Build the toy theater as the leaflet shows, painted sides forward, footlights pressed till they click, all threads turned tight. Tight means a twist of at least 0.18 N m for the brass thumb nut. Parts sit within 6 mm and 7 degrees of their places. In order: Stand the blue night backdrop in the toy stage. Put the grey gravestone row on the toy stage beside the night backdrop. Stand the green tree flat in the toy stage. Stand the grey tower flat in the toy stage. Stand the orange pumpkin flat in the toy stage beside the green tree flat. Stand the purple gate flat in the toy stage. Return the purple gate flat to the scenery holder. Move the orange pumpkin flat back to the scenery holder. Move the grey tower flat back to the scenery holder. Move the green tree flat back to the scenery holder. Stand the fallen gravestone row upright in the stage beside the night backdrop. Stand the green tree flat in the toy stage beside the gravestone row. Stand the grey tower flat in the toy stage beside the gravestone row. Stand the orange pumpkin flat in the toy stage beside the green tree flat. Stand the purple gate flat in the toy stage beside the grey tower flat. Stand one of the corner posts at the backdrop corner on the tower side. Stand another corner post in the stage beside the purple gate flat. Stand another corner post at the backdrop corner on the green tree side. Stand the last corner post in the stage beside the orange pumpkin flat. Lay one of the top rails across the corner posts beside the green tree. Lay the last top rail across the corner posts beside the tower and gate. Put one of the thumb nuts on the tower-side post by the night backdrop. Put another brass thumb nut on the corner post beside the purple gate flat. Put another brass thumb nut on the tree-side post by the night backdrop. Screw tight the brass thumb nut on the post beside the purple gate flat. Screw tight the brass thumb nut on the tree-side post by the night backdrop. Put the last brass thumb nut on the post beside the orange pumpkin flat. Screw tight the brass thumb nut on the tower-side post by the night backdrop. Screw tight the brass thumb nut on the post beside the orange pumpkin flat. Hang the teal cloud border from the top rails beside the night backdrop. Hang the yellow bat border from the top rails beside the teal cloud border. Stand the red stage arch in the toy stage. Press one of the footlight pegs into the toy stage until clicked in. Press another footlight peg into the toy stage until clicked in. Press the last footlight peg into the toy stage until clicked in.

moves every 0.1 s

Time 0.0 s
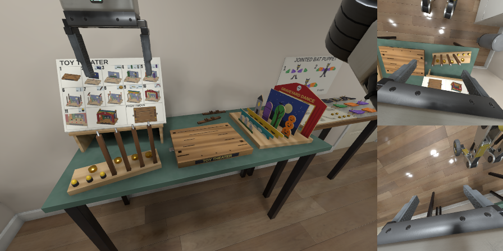C532 R614540259500600500401500487110e552493297 L462516326500600500401500488110e427477265 E494532

hold
R500498500 L500498500
R500492500e500492500 L500492500e500492500
R500485500e500484500 L500485500e500484500
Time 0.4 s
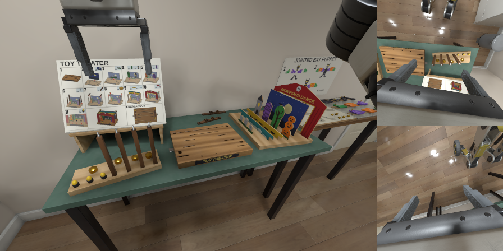C532 R614539259500600500401500487110e552494297 L462515326500600500401500488110e427478265 E494532

R500479500e500479500 L500479500e500479500
R500474500e500478499 L500474500e501479500
R500474500e500478499 L500474500e502479500
R500478500e500479500 L500478500e501480500
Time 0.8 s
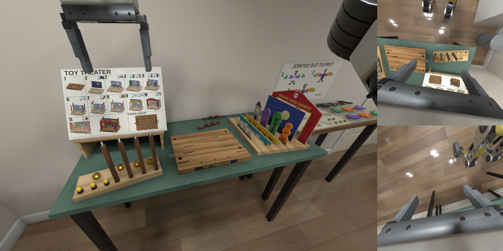C532 R614538259500600500401500487110e552493296 L462514326500600500401500488110e428477265 E494532

R500481500e500480500 L500481500e500480500
R500481500e500480500 L500481500e499480500
R500480500e500480500 L500480500e500480500
R500481500e500480500 L500481500e500480500
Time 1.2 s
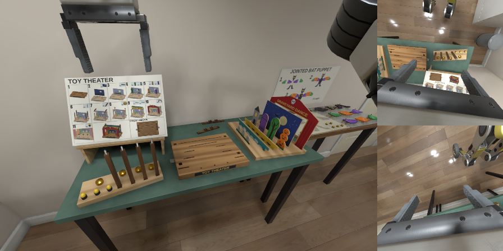C532 R614538259500600500401500487110e552493296 L462514326500600500401500488110e428478265 E494532

R500481500e500480500 L500481500e500480500
R500481500e500480500 L500480500e499480500
R500483500e500481501 L500483500e498480500
R500489500e501485502 L500490500e497483500
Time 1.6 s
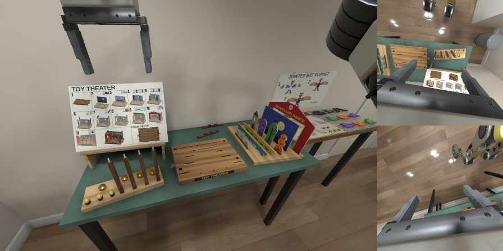C532 R614539259500600500401500487110e552493297 L462515326500600500401500488110e427478265 E494532

Le498492500
hold
hold
hold
L500499500
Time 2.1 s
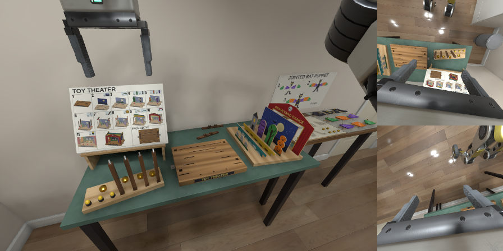C532 R614540259500600500401500487110e553493297 L462516326500600500401500488110e427477265 E494532

hold
R500500499
R500500496498499501500
R499500492496499502500e505505503
R499500489495498502500e508508506
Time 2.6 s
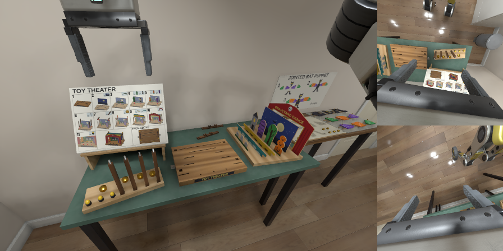C532 R613540258499600497401498487110e554493297 L462516326500600500401500488110e427477265 E494532

R498500487494497503500e510510507
R497500483492497504500e512512507
R496499480490496505500e514515507
R495496478489496506500e516517508
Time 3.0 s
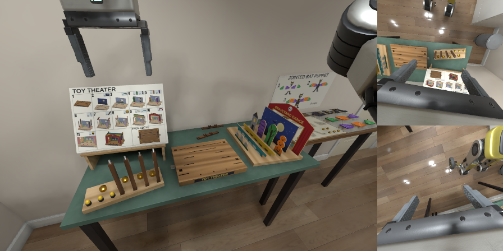C532 R612540250494599485402491482110e559499300 L462516326500600500401500488110e427477265 E494532

R493494476489496507500e519519508
R491492474488497509500e521522508
R489490474487497510500e523524506
R487486474487497511500e525527505
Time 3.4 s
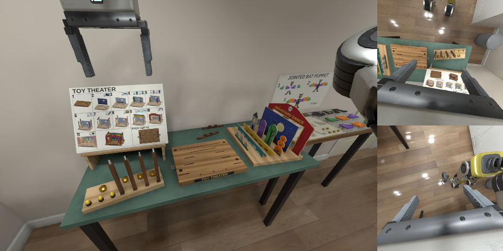C532 R609536240483593467405476480110e567508304 L462516326500600500401500488110e427477265 E494532

R484481475487498513500e528529503
R481478478487500514500e529531501
R478475482487501515500e530533498
R475471486488503516500e531534495
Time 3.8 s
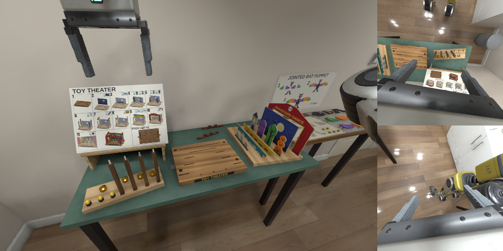C532 R601527230466580450412454486110e580521304 L462516326500600500401500488110e427477265 E494532

R473469492489505516500e532534491
R471468500490507515500e534535486
R470468509492509515500e535534481
R470470518494511513500e534530477
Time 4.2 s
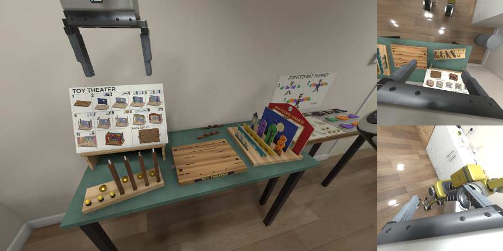C532 R588513230444562444425434503110e594535298 L462516326500600500401500488110e427477265 E494532

R469473526495514511500e532524474
R465476533496517510500e521515481
R462477539497519510500e509508492
R461478544498521510500e503502497
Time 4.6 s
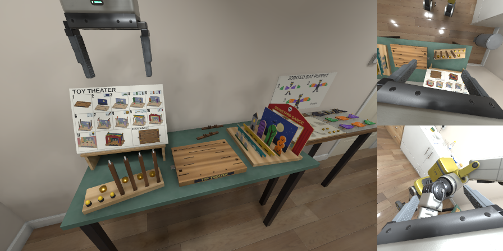C532 R573503243424548456438425524110e603543291 L462516326500600500401500488110e427477265 E493532

R463480549499523509500e502502498
R467483552501524508500e500502500
R468487554507522507500e498501502
R470491550509518505500e495498504
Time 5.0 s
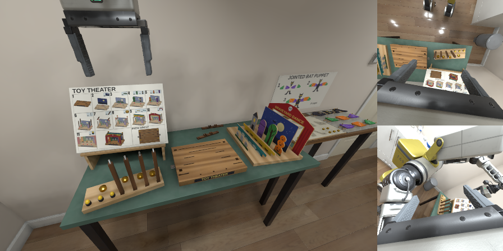C532 R558495265409540485458418539110e603543291 L462516326500600500401500488110e427477265 E493532

R473497538499509497500e496498504
R475504526486501491500e498495502
R475508521479498488500e501495500
R476512520477499487500e501495500
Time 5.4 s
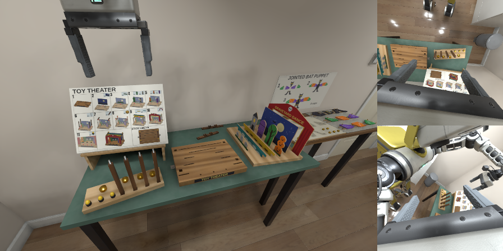C532 R547497279414548484452430552110e603542292 L462516326500600500401500488110e427477265 E494532

R477515521477500487500e502495499
R478517521477500487500e502496499
R479521522477501487500e499497501
R480524522477503487500e500497500
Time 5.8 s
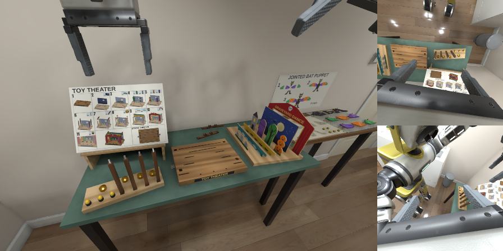C532 R537504288424556466441463571110e603540292 L462515326500600500401500488110e427477265 E494532

R482527521477504487500e501498499
R484530520478504487500e501498499
R486532520478505486500e503496498
R489534519479506486500e504497497
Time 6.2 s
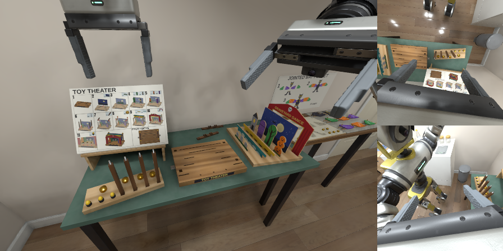C532 R530517297434556451441502581110e603539291 L462516326500600500401500488110e427477265 E493532

R493530518491503488500e502491499
R498521517508498490500e501479500 Le500498500
R503514517518495491500e501470498
R507511518520494491500e502471496
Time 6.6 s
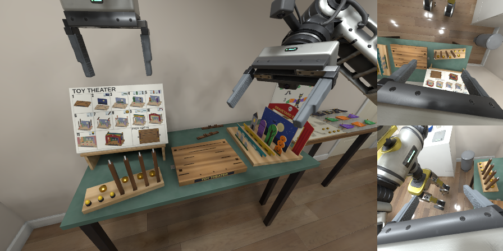C532 R528527305444568453442508581110e604531291 L462516326500600500401500488110e427477265 E493532

R511509518519494491500e502471494
R515507518517494490500e502473493
R518505518516495490500e502475492
R520504517515495490500e503476490
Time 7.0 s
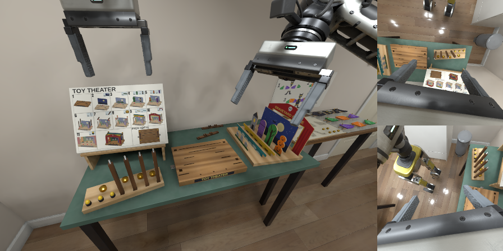C532 R534530313458585469435496576110e604520288 L462516326500600500401500488110e427477265 E494532

R522502516513495490500e503478489
R524500515511495490500e502479489
R525499514510495491500e503481488
R525497512509496491500e503484488
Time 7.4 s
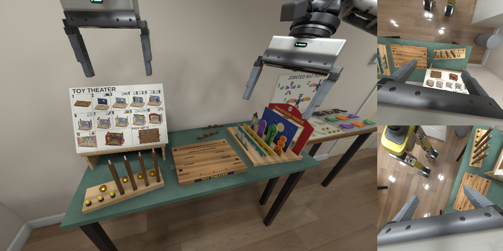C532 R545531319473595482429493570110e606511283 L462516326500600500401500488110e427477265 E494532

R525496510508496491500e503485488
R525496509507497492500e503486488
R524495508507497492500e503488488
R523495506506497493500e502490490
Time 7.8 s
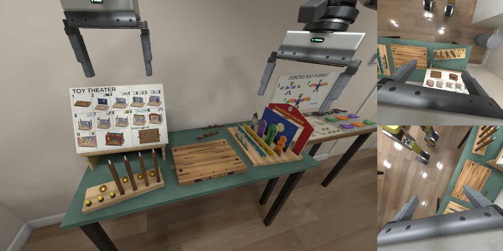C532 R555529323486599492425494566110e607505278 L462516326500600500401500488110e427477265 E494532

R522495505504498494500e502491490
R520495504503499494500e502492491
R518496503503498494500e502493492
R516496502503498495500e502494492
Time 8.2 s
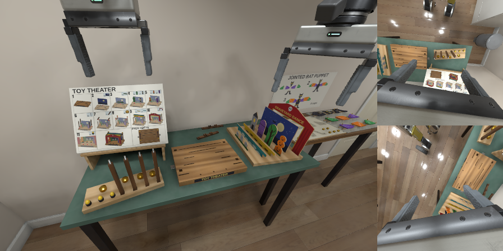C532 R564527325495600497422498563110e608501275 L462516326500600500401500488110e427477265 E493532

R514496501502499496500e502495493
R511497501501500497500e501497495
R509498501501500498500e501498496
R506498501501499499500e501498497
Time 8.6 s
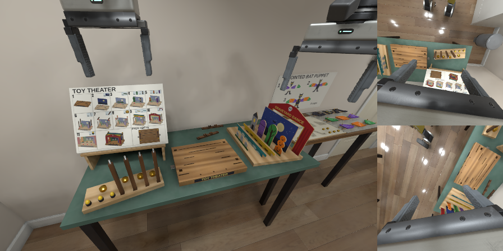C532 R569525326499600499422500562110e608500272 L462516326500600500401500488110e427477265 E494532

R503499500501499499500
R501500500
hold
hold
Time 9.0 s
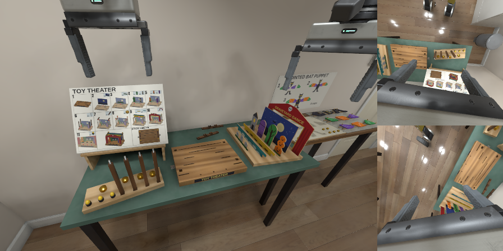C532 R570525326500600500421500562110e609500272 L462516326500600500401500488110e427477265 E494532

R497508499500497500500 L496495496500498500500
R494518499500493500500 L490493491500496500500
R490529498500489500500 L481500484500492500500e477499487
R487537498500485500460 L474511477500489500460e463503482
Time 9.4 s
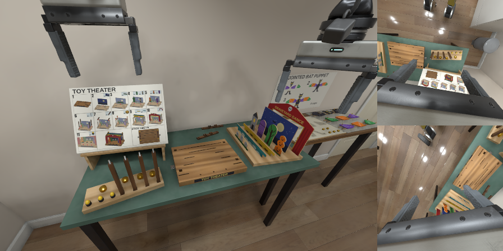C532 R567535325500600500414500551110e610502272 L456516321500600500402500479108e422476262 E493532

R485542499499483500460 L469520472500487500460e454509479
R484545498500482500460 L467525469500486500467e451515479
R484546498500481500462 L467529470500486500500e453518478
R484545498500481501500 L468530471499486500500e456522478
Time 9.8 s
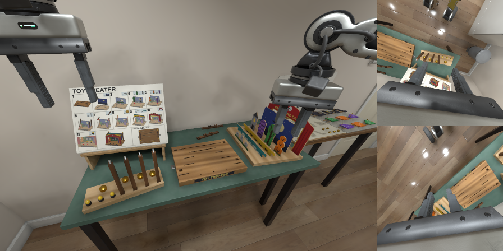C532 R560554325500600500403501526032e612508274 L442527308500600501408500460060e402481252 E494532

R486541498500483501500 L468532471499486500500e459527480
R488535498500486500500 L469533472499487500500e460534480
R491525499500490500500 L469533472500487500500e464534478
R494515499500494500500 L470534472500487500500e467537476
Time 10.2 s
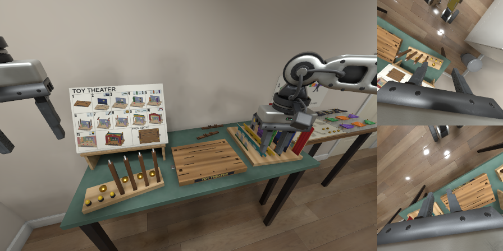C532 R556568324500600500400500507032e611512277 L429541296500600501419501442060e384495243 E494532

R498506499 L471534473500488500500e471540476
R500502500 L471536474499488500500
L472537475499488500500
L474538476499489501500
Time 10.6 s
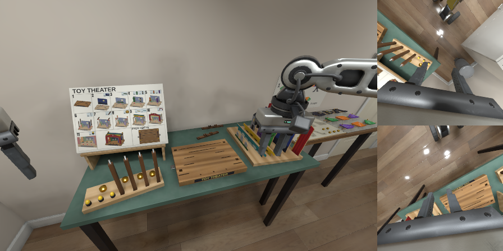C532 R555568324500600500400500506032e611513278 L417557285501600500430501428060e373513231 E494532

L477537479500490501500
L481534483500492500500
L489526490500495500500
L495517495
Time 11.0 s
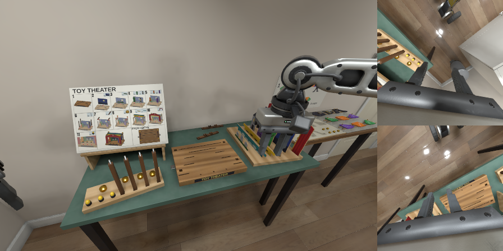C532 R556568324500600500400500506032e611513278 L410570279500600500438501422060e369529221 E494532

R500500500 L498508499
hold
L500500500
hold
hold
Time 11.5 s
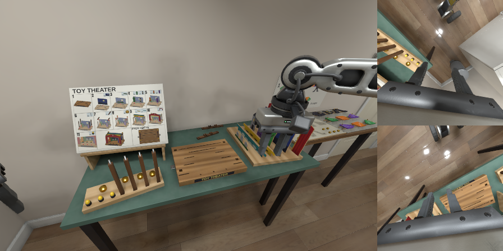C532 R555568324500600500400500506032e611513278 L410571279500600500438500422060e369531220 E494532

B500500494
B500500484
B500500471
R501500500 B500500460
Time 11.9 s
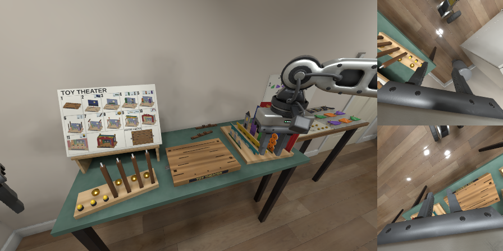C532 R555568324500600500400500506032e610513280 L410571279500600500438500422060e369531218 E494532

L501500501 B500500450
R501500500 B500500441
B500500434
R501500499 B500500428
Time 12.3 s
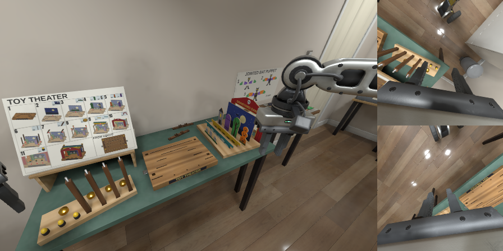C532 R556568324500600500400500506032e610513281 L410571279500600500438500422060e369530217 E494532

B500500424
B500500422
B500500422
B500500423
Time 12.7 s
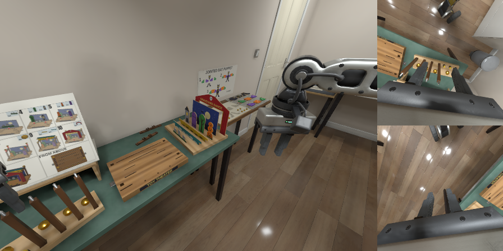C532 R556568323500600500400500506032e610513281 L410571279500600500438500422060e369530217 E494532

B500500427
B500500432
B500500439
B500500447
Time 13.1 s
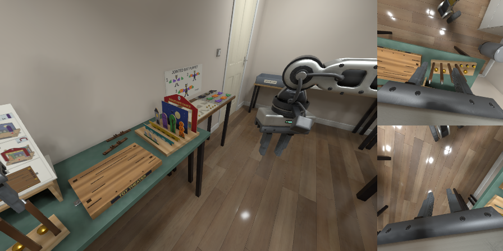C532 R556568323500600500400500506032e610513280 L410571279500600500438500422060e369530218 E493532

B500500457
R499500501 B500500468
B500500480
L499500499 B500500491
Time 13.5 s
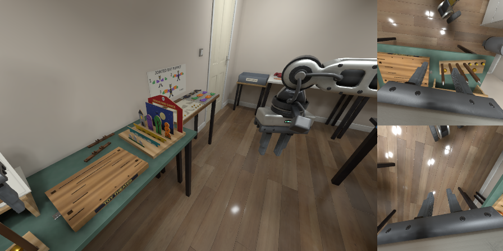C532 R556568324500600500400500506032e611513278 L410571279500600500438500422060e369530220 E493532

R499500500 B506500498
B517500501
B531500501
L500501502499499500500 B543500500
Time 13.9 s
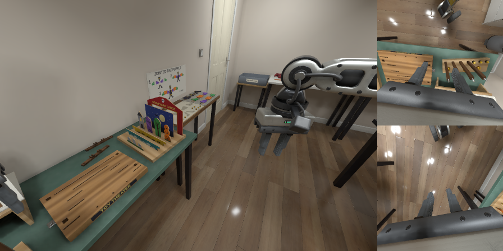C532 R555568324500600500400500506032e611513276 L410571279500600501438500422060e370531218 E493532

B552500500
L500500501 B558500500
B562500500
B563500499
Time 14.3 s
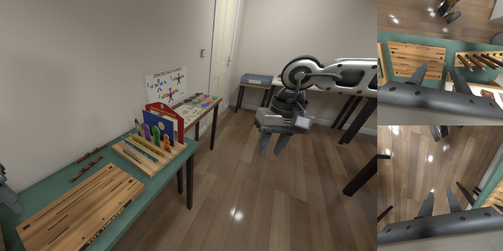C532 R555568324500600500400500506032e612513274 L410571279500600500438500421060e370530217 E494532

B561500500
B555500500
B547500500
B537500500
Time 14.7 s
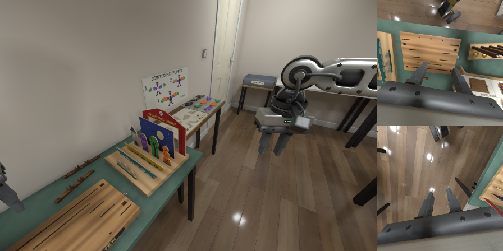C532 R555568324500600500400500506032e611513275 L410571278500600500438500421060e370530218 E494532

B526500500
B512500500
B503500503
B502500511
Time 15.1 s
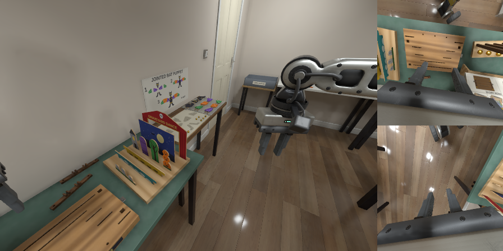C532 R555568324500600500400500506032e611513278 L410571279500600500438500421060e369530221 E493532

B506500522
R499501502 L499501501 B510500533
R499500501500499500500 B513500542
R499500500 B515501551
